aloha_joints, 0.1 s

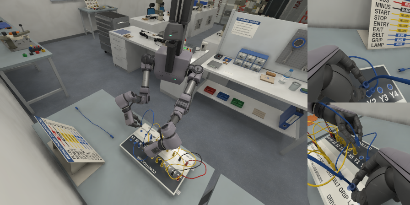R joints 36 -13 100 31 -108 23, 561 -37 130, -33 61 -72, 94 30 -17, 1, tips 12 34 124, 21 56 125, 5 44 63, -12 42 56, -28 40 51. L joints 65 -4 44 42 -88 9, 697 58 133, -40 -61 -68, -91 37 21, 0, tips 12 -35 124, 21 -56 125, 5 -45 63, -12 -43 56, -28 -40 51. Torso joints 338. Base. Camera 1112 242 936, -69 -24 -68, -38 92 6
[1.142, -0.070, 0.763, 0.739, -1.544, 0.154, 0.00, 0.012, -0.035, 0.124, 0.021, -0.056, 0.125, 0.005, -0.045, 0.063, -0.012, -0.043, 0.056, -0.028, -0.040, 0.051, 0.633, -0.221, 1.747, 0.543, -1.879, 0.406, 0.01, 0.012, 0.034, 0.124, 0.021, 0.056, 0.125, 0.005, 0.044, 0.063, -0.012, 0.042, 0.056, -0.028, 0.040, 0.051, 0.338, 0.000, 0.000, 0.000]

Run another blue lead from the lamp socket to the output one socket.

[1.144, -0.068, 0.661, 0.746, -1.482, 0.079, 0.00, 0.015, -0.043, 0.122, 0.020, -0.048, 0.122, 0.005, -0.045, 0.063, -0.012, -0.043, 0.056, -0.027, -0.040, 0.051, 0.591, -0.216, 1.715, 0.536, -1.823, 0.355, 0.00, 0.015, 0.042, 0.122, 0.020, 0.049, 0.123, 0.005, 0.044, 0.064, -0.012, 0.042, 0.057, -0.028, 0.041, 0.052, 0.338, 0.000, 0.000, 0.000]
